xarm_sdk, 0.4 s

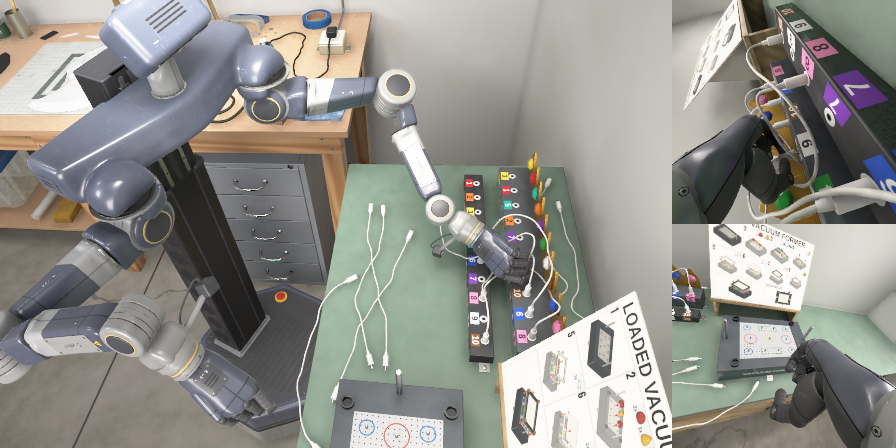R 439 -353 258, 4 26 -97, 99 -17 0, 17, tips 17 25 107, 17 69 108, 6 44 74, -10 40 66, -21 40 59. L 736 216 84, 76 49 -42, -56 82 -7, 0, tips 17 -35 106, 19 -55 109, 6 -45 63, -10 -43 56, -22 -42 51. Base. Camera 792 -530 1032, -41 53 -74, 85 51 -11
right.set_servo_cartesian([438.6, -352.6, 258.3, 180.0, -15.1, 80.1])
right.set_gripper_position(148)
right.move_thumb(17.0, 24.8, 106.8)
right.move_index(16.9, 69.4, 107.6)
right.move_middle(5.8, 43.6, 74.3)
right.move_ring(-9.9, 40.5, 65.7)
right.move_little(-21.4, 39.5, 59.1)
left.set_servo_cartesian([736.1, 215.7, 83.8, -170.8, 64.8, -137.2])
left.set_gripper_position(1)
left.move_thumb(16.8, -34.7, 106.3)
left.move_index(18.6, -55.0, 108.8)
left.move_middle(6.4, -44.6, 62.7)
left.move_ring(-10.0, -42.6, 55.8)
left.move_little(-21.7, -41.5, 51.1)
base.move(0.0, 0.0, 0.0)

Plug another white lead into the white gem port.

right.set_servo_cartesian([438.6, -352.9, 258.3, 180.0, -15.1, 80.1])
right.set_gripper_position(149)
right.move_thumb(17.0, 24.9, 106.8)
right.move_index(16.5, 69.4, 107.6)
right.move_middle(5.7, 43.7, 74.4)
right.move_ring(-9.9, 40.5, 65.8)
right.move_little(-20.8, 39.5, 58.3)
left.set_servo_cartesian([734.0, 215.3, 69.2, -170.9, 64.6, -137.5])
left.set_gripper_position(0)
left.move_thumb(20.1, -54.4, 94.4)
left.move_index(23.3, -36.1, 94.7)
left.move_ring(-10.5, -42.2, 56.0)
left.move_little(-21.0, -40.6, 51.8)
